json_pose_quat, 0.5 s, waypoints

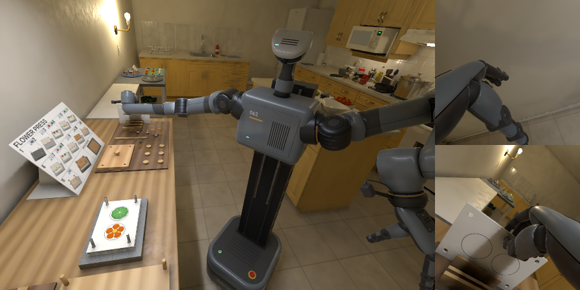R 78 -959 992, -29 -29 -91, -64 -65 41, 12, tips 21 57 116, 27 85 124, 6 85 125, -13 40 66. L 379 443 1116, -1 0 -100, -50 -87 1, 96, tips 17 13 122, 29 -106 123, 6 -107 125, -18 -107 121. Camera 839 223 1548, -72 -45 -53, -57 82 8
{"right": {"position": [0.078, -0.959, 0.992], "rotation": [0.193, 0.906, -0.369, -0.079], "gripper": 0.012, "thumb": [0.021, 0.057, 0.116], "index": [0.027, 0.085, 0.124], "middle": [0.006, 0.085, 0.125], "ring": [-0.013, 0.040, 0.066]}, "left": {"position": [0.379, 0.443, 1.116], "rotation": [0.003, 0.966, -0.260, -0.004], "gripper": 0.096, "thumb": [0.017, 0.013, 0.122], "index": [0.029, -0.106, 0.123], "middle": [0.006, -0.107, 0.125], "ring": [-0.018, -0.107, 0.121]}}

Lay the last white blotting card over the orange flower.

{"right": {"position": [0.078, -0.960, 0.992], "rotation": [0.193, 0.906, -0.368, -0.078], "gripper": 0.002, "index": [0.026, 0.076, 0.126], "middle": [0.006, 0.074, 0.126], "ring": [-0.013, 0.040, 0.067]}}
